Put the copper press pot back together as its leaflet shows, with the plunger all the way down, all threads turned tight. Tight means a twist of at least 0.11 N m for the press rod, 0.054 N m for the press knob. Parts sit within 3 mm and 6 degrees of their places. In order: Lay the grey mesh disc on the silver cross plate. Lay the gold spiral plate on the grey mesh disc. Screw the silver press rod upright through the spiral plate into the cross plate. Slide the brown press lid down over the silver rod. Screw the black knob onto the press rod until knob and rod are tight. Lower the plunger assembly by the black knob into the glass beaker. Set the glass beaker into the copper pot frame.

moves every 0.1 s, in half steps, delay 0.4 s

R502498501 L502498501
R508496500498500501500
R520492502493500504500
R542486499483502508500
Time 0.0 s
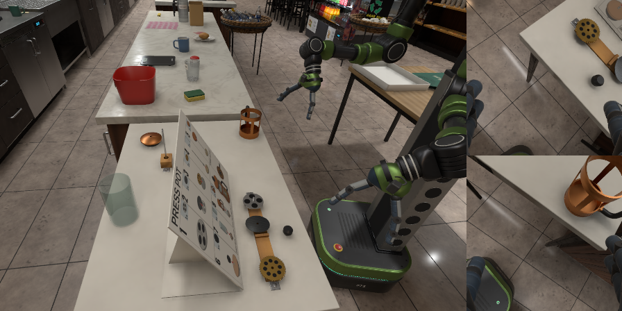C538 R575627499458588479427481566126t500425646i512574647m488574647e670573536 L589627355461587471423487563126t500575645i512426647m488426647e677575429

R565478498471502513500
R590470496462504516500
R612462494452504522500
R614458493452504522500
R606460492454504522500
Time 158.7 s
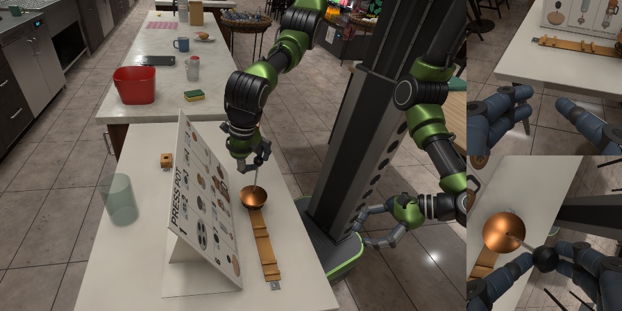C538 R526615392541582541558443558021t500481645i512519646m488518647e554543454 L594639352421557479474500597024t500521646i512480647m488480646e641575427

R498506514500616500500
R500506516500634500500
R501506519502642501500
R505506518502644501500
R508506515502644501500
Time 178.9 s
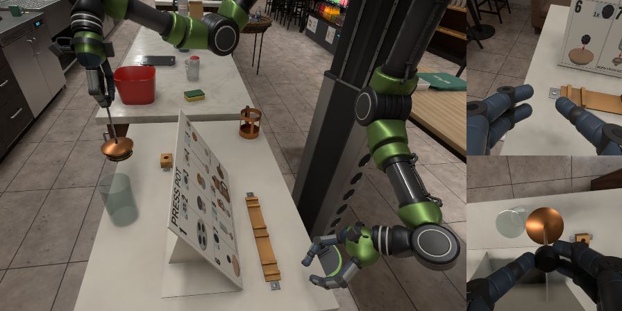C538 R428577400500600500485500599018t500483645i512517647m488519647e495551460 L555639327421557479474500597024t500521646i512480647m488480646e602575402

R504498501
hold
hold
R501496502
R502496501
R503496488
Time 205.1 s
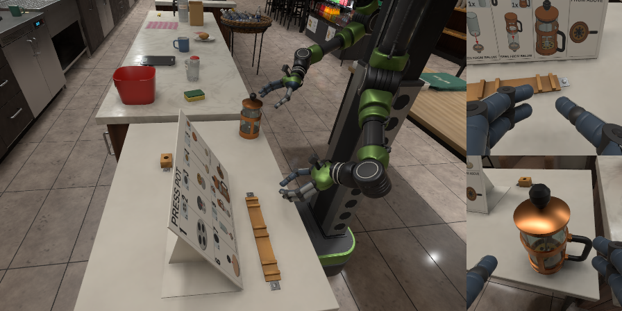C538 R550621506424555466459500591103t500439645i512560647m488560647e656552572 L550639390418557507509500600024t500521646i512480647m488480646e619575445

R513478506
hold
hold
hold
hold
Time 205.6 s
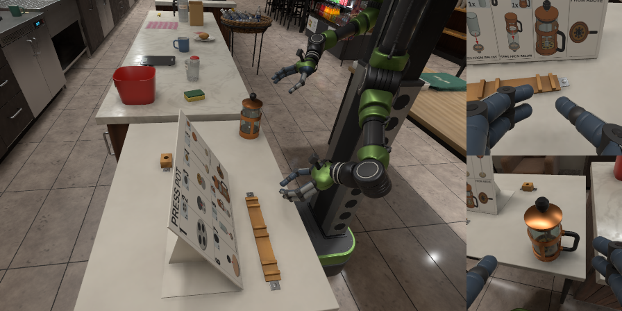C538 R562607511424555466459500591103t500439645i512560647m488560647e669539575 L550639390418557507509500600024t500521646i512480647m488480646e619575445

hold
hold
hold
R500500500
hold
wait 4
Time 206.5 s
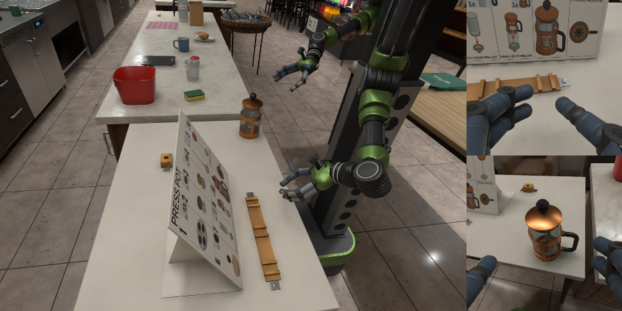C538 R562606511424555466459500591103t500439645i512560647m488560647e670538575 L550639390418557507509500600024t500521646i512480647m488480646e619575445

hold
hold
hold
hold
hold
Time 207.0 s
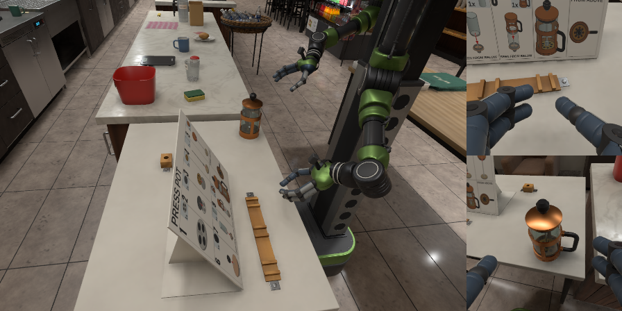C538 R562606511424555466459500591103t500439645i512560647m488560647e670538575 L550639390418557507509500600024t500521646i512480647m488480646e619575445

hold
hold
hold
hold
hold
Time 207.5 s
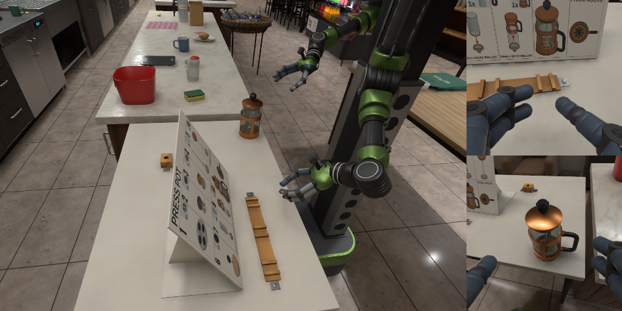C538 R562606511424555466459500591103t500439645i512560647m488560647e670538575 L550639390418557507509500600024t500521646i512480647m488480646e619575445

done
